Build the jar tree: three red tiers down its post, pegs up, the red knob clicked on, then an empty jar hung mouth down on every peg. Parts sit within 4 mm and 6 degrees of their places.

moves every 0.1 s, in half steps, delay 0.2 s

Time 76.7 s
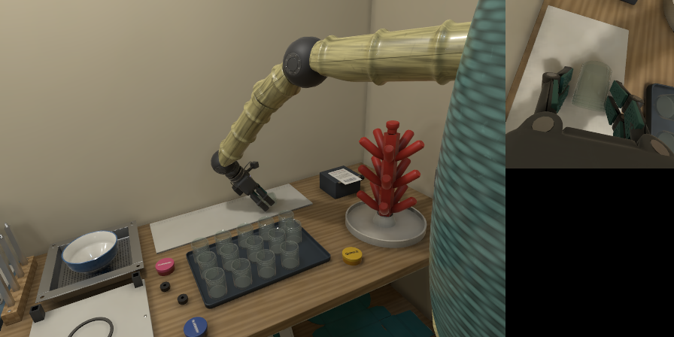C525 R494659523552584518533500406066e529526456

R504498501487500535500
R507500502487500535500
R507500502487500535500
R506500500486500533500
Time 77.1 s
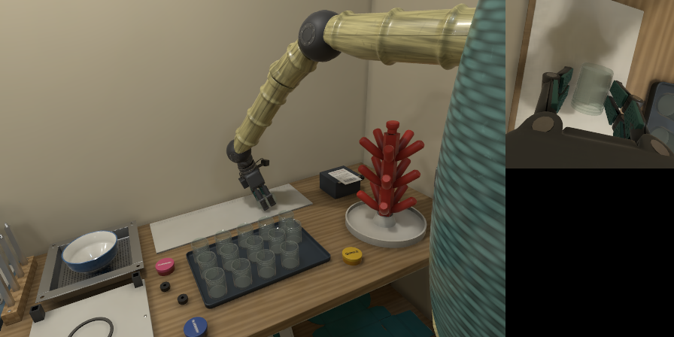C525 R495659523529595511533500406066e541515465

R505498503486500533500
R507500502487500535500
R507500502487502535500
R507500502487502535500
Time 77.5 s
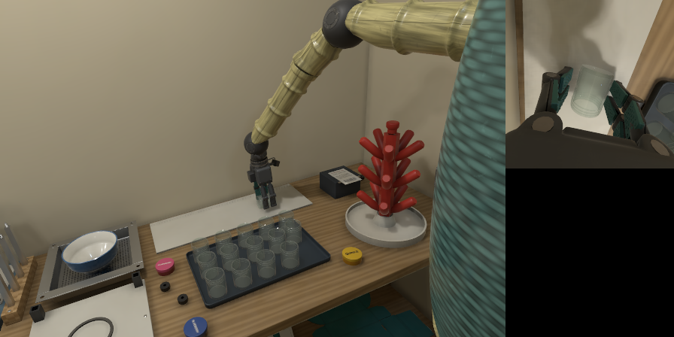C525 R496658524504600501534500406066e558510476

R507500502489500534500
R507500502489500534500
R507500502487500535500
R509502502488500532500
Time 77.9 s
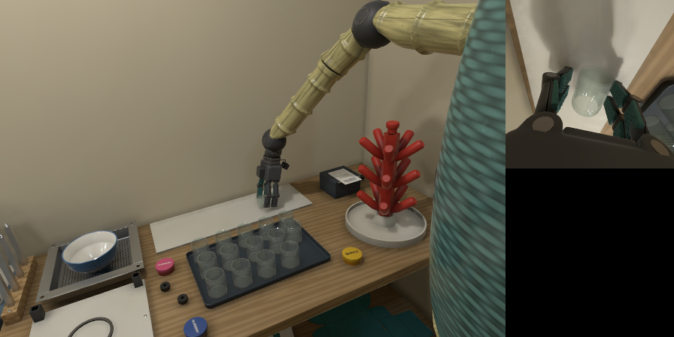C525 R497658524481598493533500406066e580514485

R509500504490500525500
R505500503495500518500
R502500499497500511500
hold
